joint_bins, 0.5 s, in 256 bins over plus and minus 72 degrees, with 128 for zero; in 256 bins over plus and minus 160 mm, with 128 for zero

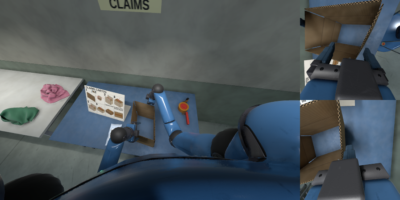R joints -9 13 101 12 -100 -58, 541 -98 270, 20 23 -95, 93 -36 11, 0. L joints -33 -20 138 8 -91 -77, 320 26 295, 30 -35 -89, -86 29 -41, 92. Torso joints 826. Base. Head -12 56. Camera 99 -15 980, 55 -12 -83, -21 -98 0

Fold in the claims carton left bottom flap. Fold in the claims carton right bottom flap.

126 122 131 132 124 130 0 131 149 110 127 116 128 251 128 128 128 128 128 128
